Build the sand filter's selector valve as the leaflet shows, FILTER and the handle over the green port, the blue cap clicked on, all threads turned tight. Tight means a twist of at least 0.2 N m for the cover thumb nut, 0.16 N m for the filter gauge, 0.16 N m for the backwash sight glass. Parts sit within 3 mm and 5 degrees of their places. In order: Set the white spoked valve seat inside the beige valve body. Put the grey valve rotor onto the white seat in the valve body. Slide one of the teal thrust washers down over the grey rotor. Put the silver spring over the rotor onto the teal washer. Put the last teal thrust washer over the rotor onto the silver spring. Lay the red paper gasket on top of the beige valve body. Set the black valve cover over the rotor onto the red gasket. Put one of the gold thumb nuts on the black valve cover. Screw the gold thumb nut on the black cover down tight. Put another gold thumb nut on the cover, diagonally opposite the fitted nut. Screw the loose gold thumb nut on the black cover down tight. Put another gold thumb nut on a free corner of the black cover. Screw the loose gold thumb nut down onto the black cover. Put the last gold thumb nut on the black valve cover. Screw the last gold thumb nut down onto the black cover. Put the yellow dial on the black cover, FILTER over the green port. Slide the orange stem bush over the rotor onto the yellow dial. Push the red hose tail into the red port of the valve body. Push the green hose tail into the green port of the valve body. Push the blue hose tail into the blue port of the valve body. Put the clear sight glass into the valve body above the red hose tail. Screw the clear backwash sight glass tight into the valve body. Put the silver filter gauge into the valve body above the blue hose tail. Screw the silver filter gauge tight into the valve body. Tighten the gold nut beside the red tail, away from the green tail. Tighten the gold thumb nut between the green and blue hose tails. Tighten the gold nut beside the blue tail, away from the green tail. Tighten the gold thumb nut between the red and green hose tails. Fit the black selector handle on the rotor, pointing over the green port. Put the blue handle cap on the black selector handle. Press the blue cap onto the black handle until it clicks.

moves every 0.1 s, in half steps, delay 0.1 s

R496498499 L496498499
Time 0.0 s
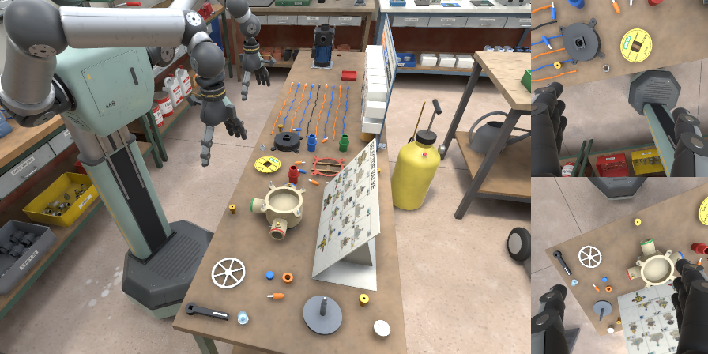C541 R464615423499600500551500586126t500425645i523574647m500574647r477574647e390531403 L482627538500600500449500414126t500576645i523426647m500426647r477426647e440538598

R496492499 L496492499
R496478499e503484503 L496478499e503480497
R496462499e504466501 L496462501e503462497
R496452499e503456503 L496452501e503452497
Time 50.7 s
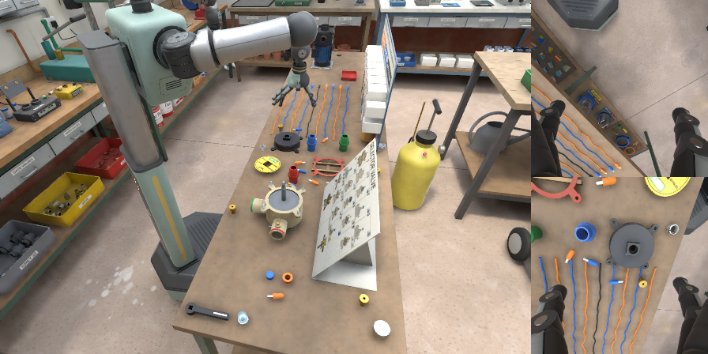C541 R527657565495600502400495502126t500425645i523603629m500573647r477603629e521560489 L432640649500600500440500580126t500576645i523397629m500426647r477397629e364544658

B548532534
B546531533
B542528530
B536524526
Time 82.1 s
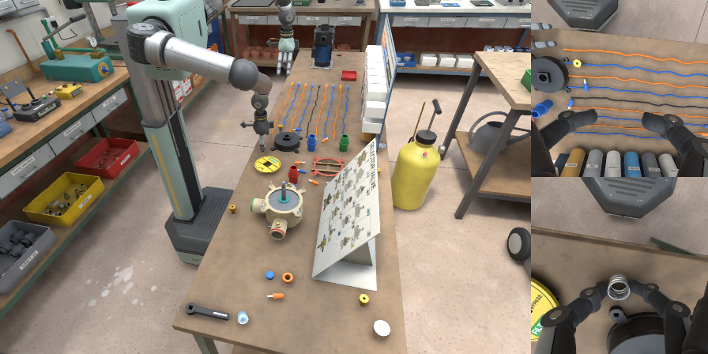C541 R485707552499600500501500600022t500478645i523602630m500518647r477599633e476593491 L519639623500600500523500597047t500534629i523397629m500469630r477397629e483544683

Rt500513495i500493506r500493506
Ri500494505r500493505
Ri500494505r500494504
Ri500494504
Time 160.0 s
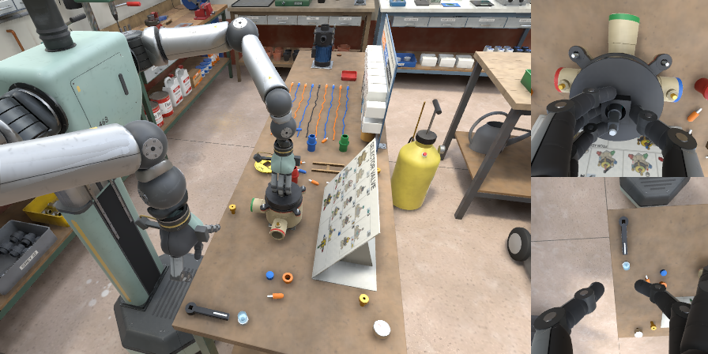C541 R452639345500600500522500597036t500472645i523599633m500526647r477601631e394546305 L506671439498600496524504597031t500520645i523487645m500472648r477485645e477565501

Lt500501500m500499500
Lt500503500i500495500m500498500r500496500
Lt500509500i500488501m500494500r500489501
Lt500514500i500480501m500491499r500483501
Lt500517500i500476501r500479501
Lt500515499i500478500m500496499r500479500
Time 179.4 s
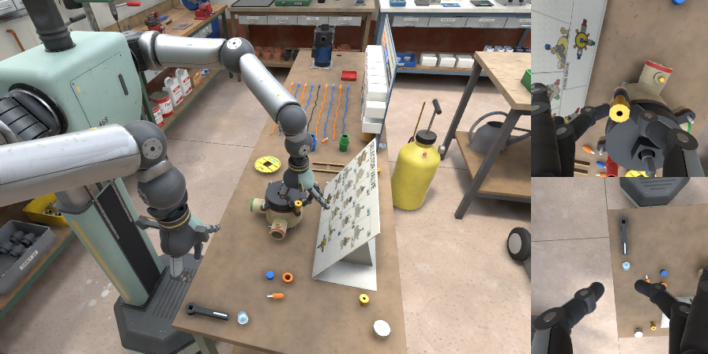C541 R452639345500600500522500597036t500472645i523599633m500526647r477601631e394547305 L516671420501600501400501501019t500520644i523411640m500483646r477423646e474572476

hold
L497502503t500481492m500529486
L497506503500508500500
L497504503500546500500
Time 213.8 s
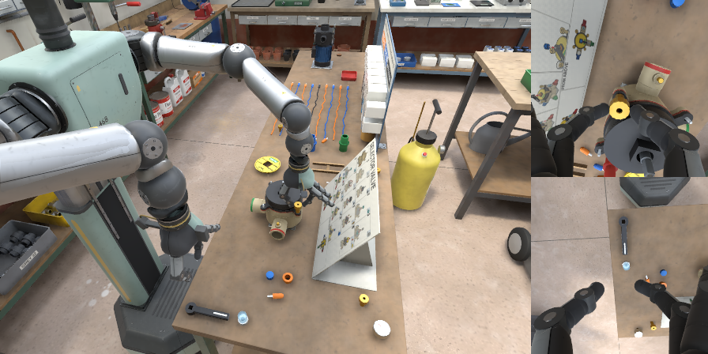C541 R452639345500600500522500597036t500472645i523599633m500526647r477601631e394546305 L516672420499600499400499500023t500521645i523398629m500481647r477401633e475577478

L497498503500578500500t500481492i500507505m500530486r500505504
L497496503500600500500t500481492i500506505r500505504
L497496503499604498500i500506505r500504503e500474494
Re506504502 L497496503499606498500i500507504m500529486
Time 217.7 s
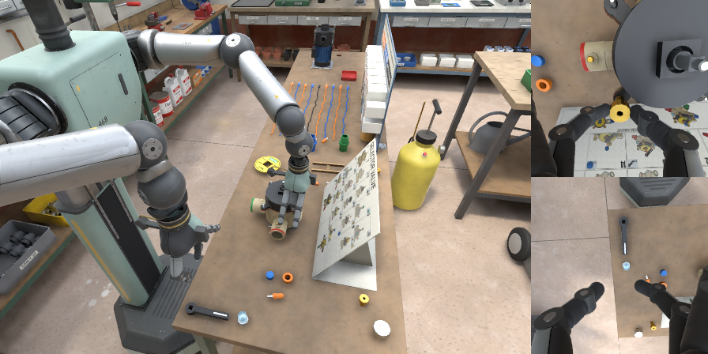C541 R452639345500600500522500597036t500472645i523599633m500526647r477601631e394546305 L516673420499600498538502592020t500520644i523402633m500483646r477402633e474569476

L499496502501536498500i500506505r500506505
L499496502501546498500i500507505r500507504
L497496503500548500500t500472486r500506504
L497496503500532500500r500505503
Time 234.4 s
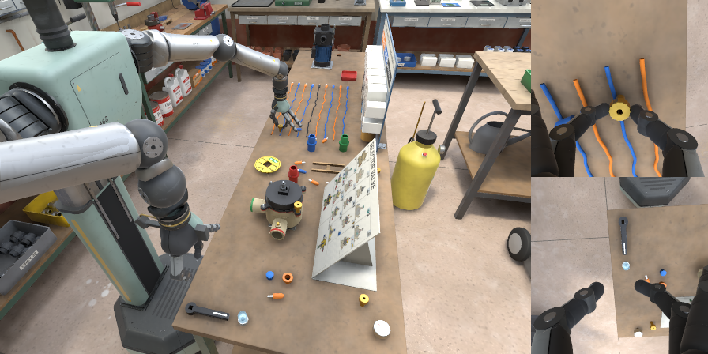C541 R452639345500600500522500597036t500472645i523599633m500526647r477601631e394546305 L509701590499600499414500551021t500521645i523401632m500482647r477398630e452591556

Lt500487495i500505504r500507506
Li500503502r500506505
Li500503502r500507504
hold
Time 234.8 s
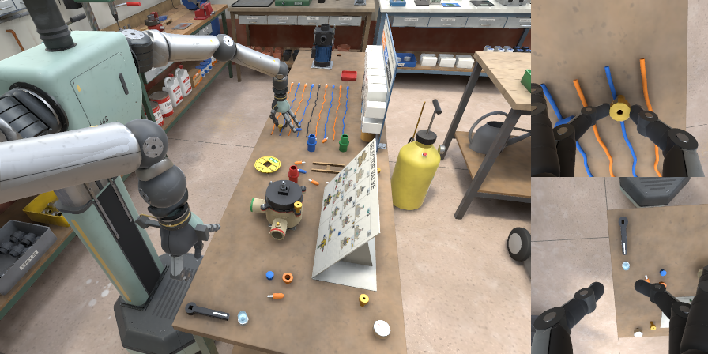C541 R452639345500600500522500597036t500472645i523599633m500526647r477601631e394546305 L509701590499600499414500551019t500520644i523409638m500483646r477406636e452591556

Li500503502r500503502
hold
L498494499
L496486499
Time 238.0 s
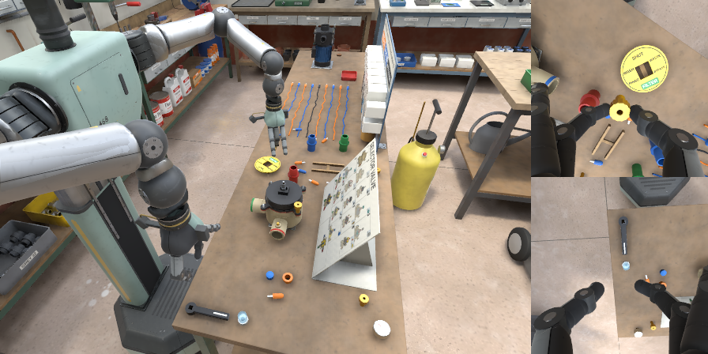C541 R452639345500600500522500597036t500472645i523599633m500526647r477601631e394546305 L500667501499600498483502599019t500520644i523413641m500483646r477413641e456568554

L489476398498528499500
L487476399498528499500
L487476399498528499500e539474421
L488480402498528499500e536466418
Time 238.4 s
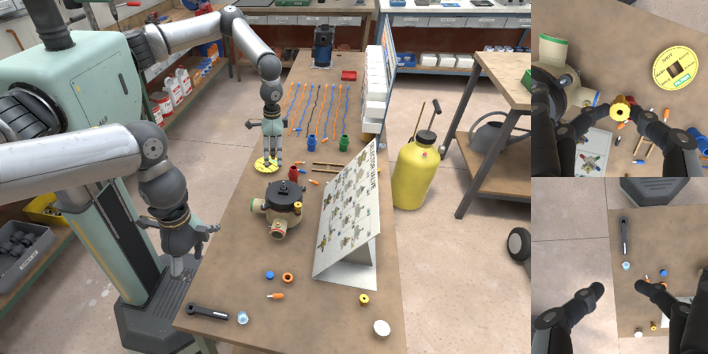C541 R452639345500600500522500597036t500472645i523599633m500526647r477601631e394546305 L498662478499600498505502600019t500520644i523413641m500483646r477413641e465565540

L490486413498526499500e529474421
L491500430500520500500
L494514451500510500500
L496524476
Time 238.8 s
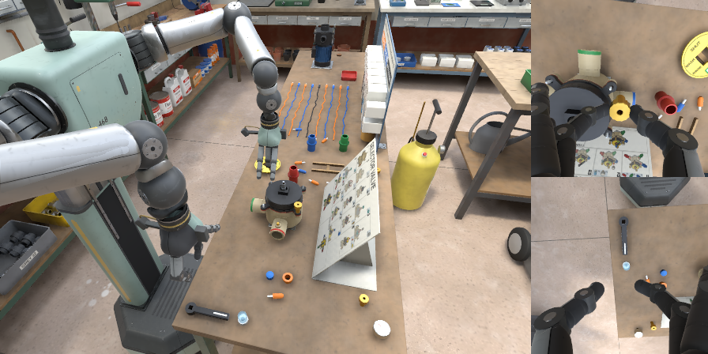C541 R452639345500600500522500597036t500472645i523599633m500526647r477601631e394546305 L496660459498600498523503597019t500520644i523413641m500483646r477413641e472559524

L497528495
L498518506498500499500
hold
L498498501
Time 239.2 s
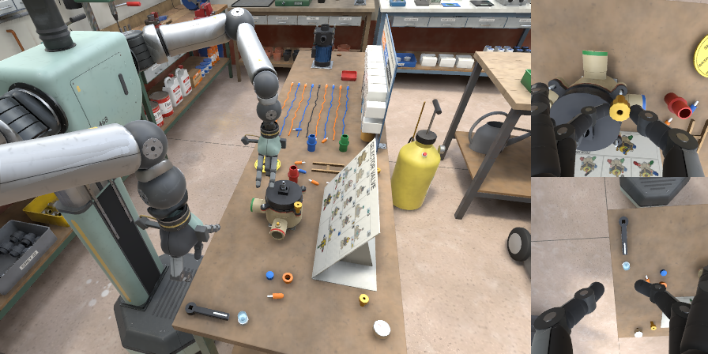C541 R452639345500600500522500597036t500472645i523599633m500526647r477601631e394546305 L496665456498600497525503597019t500520644i523413641m500483646r477413641e473563521

hold
hold
hold
L499500504
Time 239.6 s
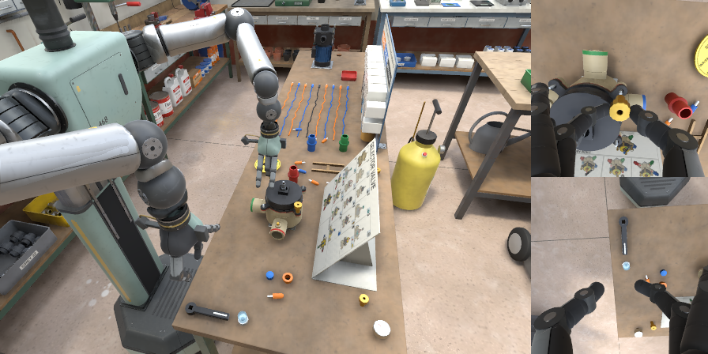C541 R452639345500600500522500597036t500472645i523599633m500526647r477601631e394546305 L495665456498600497525503597019t500520644i523413641m500483646r477413641e473563521

L498500506
hold
hold
hold
L498510499t500483493m500526488
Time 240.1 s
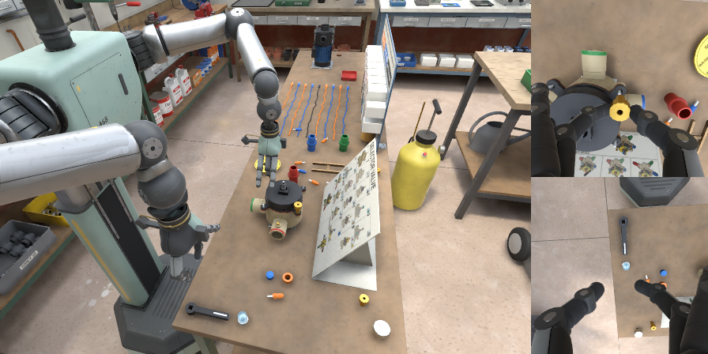C541 R452639345500600500522500597036t500472645i523599633m500526647r477601631e394546305 L496665456498600497525503597019t500520644i523413641m500483646r477413641e473563521

L497522497t500482493m500528487
L496522499
L499512502t500481493
L499508502
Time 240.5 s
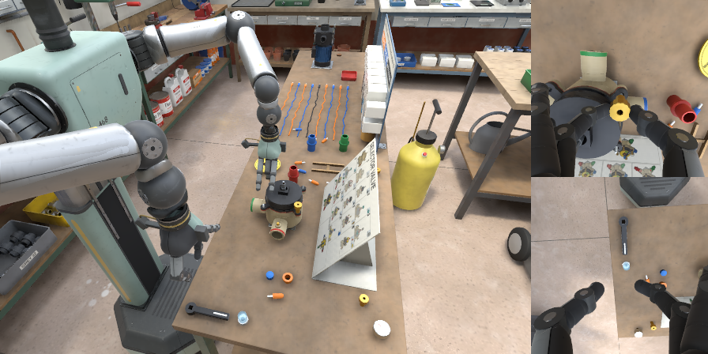C541 R452639345500600500522500597036t500472645i523599633m500526647r477601631e394546305 L495669456498600497525503597019t500520644i523413641m500483646r477413641e474565520

L498508501
hold
hold
hold
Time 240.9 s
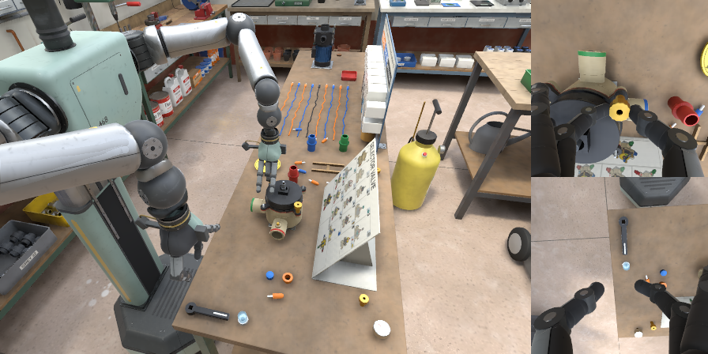C541 R452639345500600500522500597036t500472645i523599633m500526647r477601631e394546305 L495671456498600497525503597019t500519645i523413641m500483647r477413641e474566520

L498502501t500481492m500530485
L498508501499508498500t500485494m500524489r500499499
L498506501499544498500t500495498m500509497r500499500
L498502501500584500500t500499500m500501500e503482482
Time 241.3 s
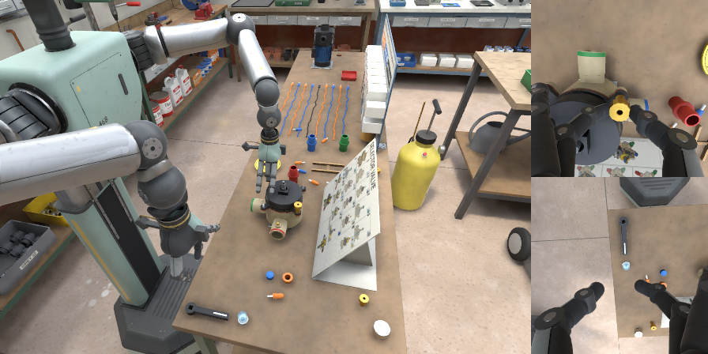C541 R452639345500600500522500597036t500472645i523599633m500526647r477601631e394546305 L495672456499600497527503596019t500519645i523413641m500483646r477413642e474567520

L499502502500604500500t500499500m500501500r500499499
L498500501500610500500m500501500
L498500501498608499500t500497499i500486489m500507498r500485488e502476478
L498498501499608498500t500492497i500489492m500515495r500490492
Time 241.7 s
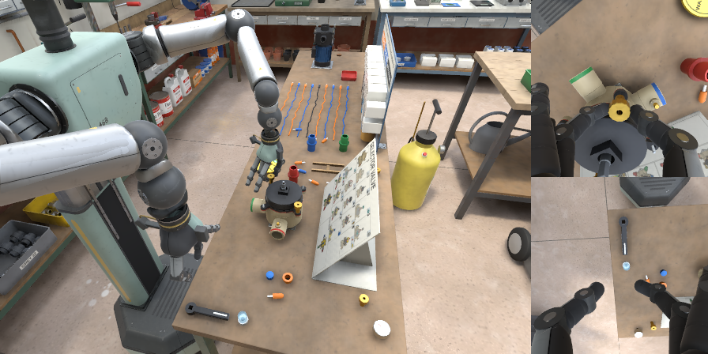C541 R452639345500600500522500597036t500472645i523599633m500526647r477601631e394547305 L495672456497600498582504557022t500521645i523413641m500481647r477414641e474562518

L497498503499608498500t500487495i500495496m500521491r500498498
L497498503500608500500t500488496i500505503m500520492r500507504e503498488
L499498502501608498500m500518493r500506504
L499498504499608498500t500489496i500507504m500517493r500506504e502502494
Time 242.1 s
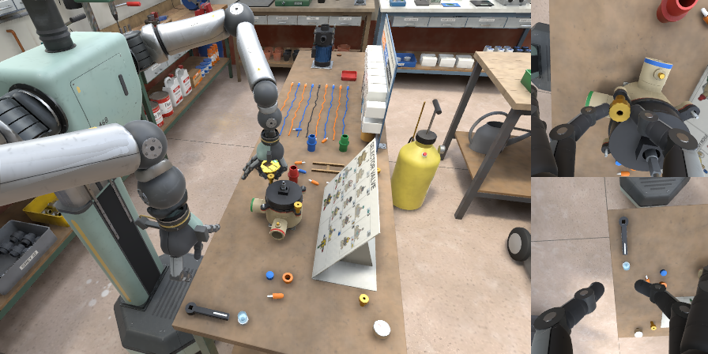C541 R452639345500600500522500597036t500472645i523599633m500526647r477601631e394546305 L495672456497600499598503480020t500520645i523406636m500483646r477408637e474558515

L498498501498610499500i500507504r500505503
L498500501500608500500t500492497i500507504m500516494r500506503e502504492
L496500501500610500500i500507504r500506503
L495500503500610500500t500490497i500507503m500518493r500505503e501504496
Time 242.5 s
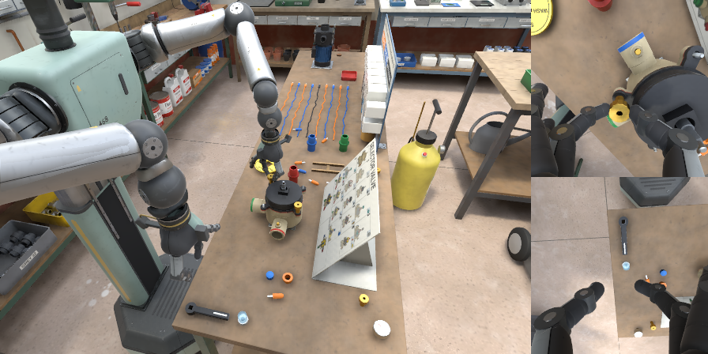C541 R452639345500600500522500597036t500472645i523599633m500526647r477601631e394546305 L495671456498600500554501416020t500519644i523414641m500482647r477414641e474558514

L497500503500610500500i500506503e501504496
L497500503500608500500i500505502r500503502e501508502
L497500503500606500500r500504502
L497500503500608500500
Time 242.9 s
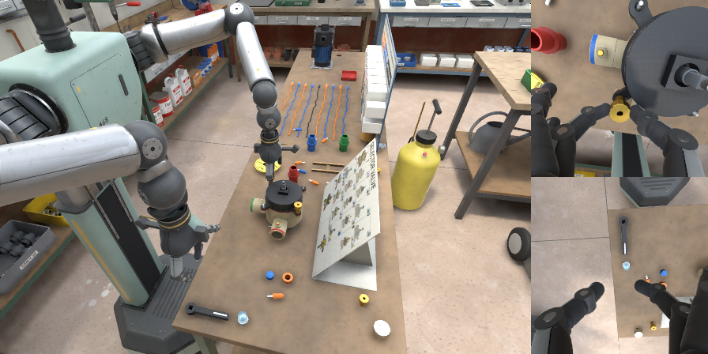C541 R452639345500600500522500597036t500472645i523599633m500526647r477601631e394547305 L495672456499600500476500403020t500520644i523421644m500483647r477419643e474558514

L497500503500608500500t500490497m500515494
L497498503498600499500t500493498m500511496
L498498506498564499500t500498499m500504499r500499500
L498500506500524500500t500501500m500499500
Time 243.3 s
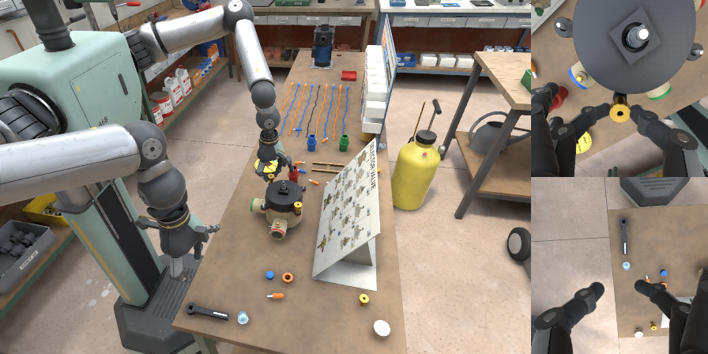C541 R452639344500600500522500597036t500472645i523599633m500526647r477601631e394546305 L495672456500600500415500448020t500520645i523422645m500483647r477422645e474554512

hold
Lt500501500m500499500
Lm500499500
L499498502t500503500i500497499m500497500r500497498
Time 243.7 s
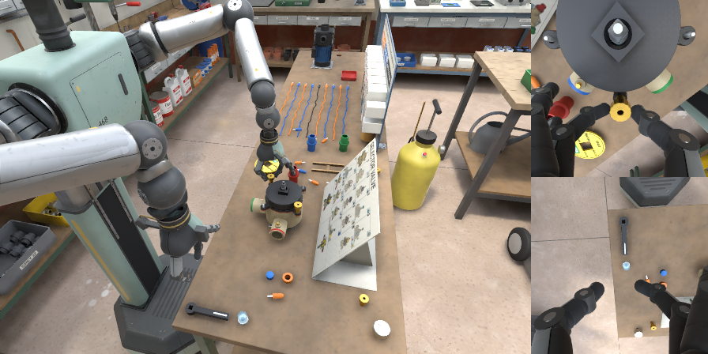C541 R452639345500600500522500597036t500472645i523599633m500526647r477601631e394546305 L495672456500600500409500458024t500523645i523422645m500481647r477421645e474553512

Lt500505500i500490495m500494500r500491495
Lt500506500i500487493r500486492
Lt500503500i500486492r500484490
L498496499498476499500t500501500i500488492r500487491
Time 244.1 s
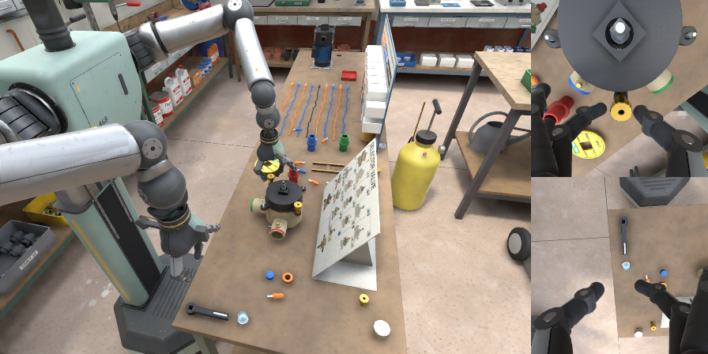C541 R452639345500600500522500597036t500472645i523599633m500526647r477601631e394546305 L495672456500600500410500457033t500527645i523413640m500476647r477411639e474553512

L496494499498434501500t500499500i500490493r500490492
L496494501498404501500i500492494
L496496501499394502500i500494495
L498496501499392502500t500499500i500496497r500498498
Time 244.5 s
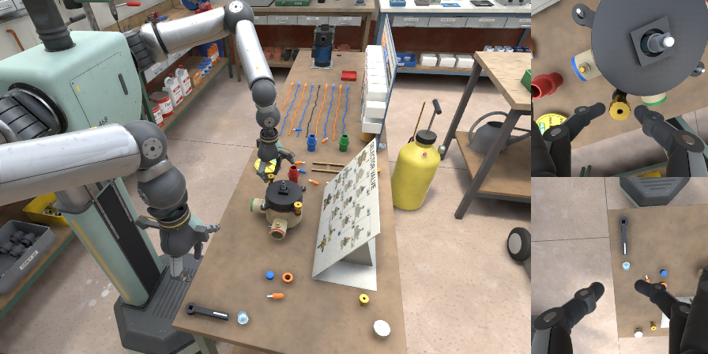C541 R452639345500600500522500597036t500472645i523599633m500526647r477601631e394546305 L495671456499600499442498418034t500527645i523401632m500475647r477399630e474556515

L498496501501392502500
L498496501502392501500
L498498499500394500500
L498498499500394500500e501520504
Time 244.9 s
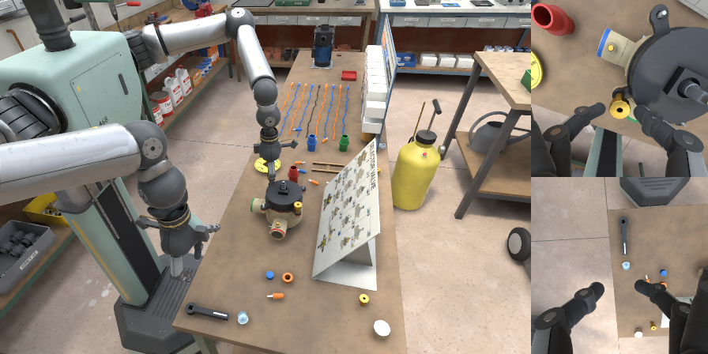C541 R452639345500600500522500597036t500472645i523599633m500526647r477601631e394546305 L495670456499600499520499402034t500526645i523398629m500475647r477398629e474562518

L498498501500392500500
L496500501500392500500
L498502501501394502500
L498500501501392502500e501518496
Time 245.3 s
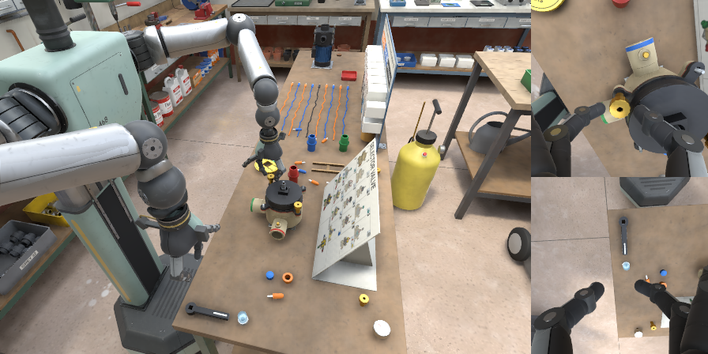C541 R452639345500600500522500597036t500472645i523599633m500526647r477601631e394546305 L495671456499600499584500446033t500526645i523398630m500475647r477398629e474567520

L498502499500392500500
L498500499500392500500
L498500501502394501500
L498498501502392501500t500497500m500505499e503502495
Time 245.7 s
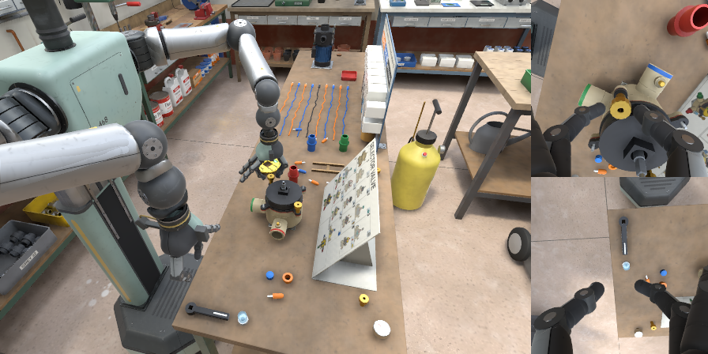C541 R452639345500600500522500597036t500472645i523599633m500526647r477601631e394546305 L495671456499600499597502523033t500526645i523398630m500475647r477398629e474571521

L498500501500392500500t500495500m500506499e501494496
L500498500500392500500m500506500
L498500501499392502500t500495500m500504500e502502499
L498498501499418502500t500498499m500503499
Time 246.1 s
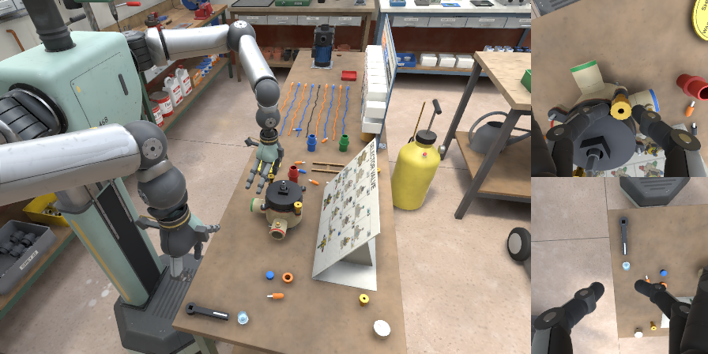C541 R452639345500600500522500597036t500472645i523599633m500526647r477601631e394547305 L495671455499600499550502586026t500524645i523398630m500480647r477398629e474572521

Re505498503 L498498501500460500500t500492497i500502502m500512495r500503503e502494494
L496500501500514500500t500485494i500505504m500522490r500505504
L498498501500574500500t500480492i500506505m500528486r500506505
L498496501499608498500i500506505m500526487r500506505
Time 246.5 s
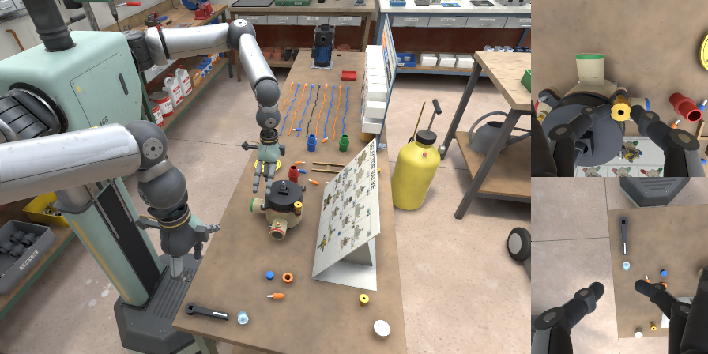C541 R452639345500600500522500597036t500472645i523599633m500526647r477601631e394546305 L495671456498600499538502592019t500521644i523401632m500484645r477401632e474571521

L498496501499618498500t500480492i500506505m500527487r500506505e502474492
L498496501498620499500t500480492i500506505r500507505
L498496501500620500500i500507505r500507505
L498496499501620498500r500507504
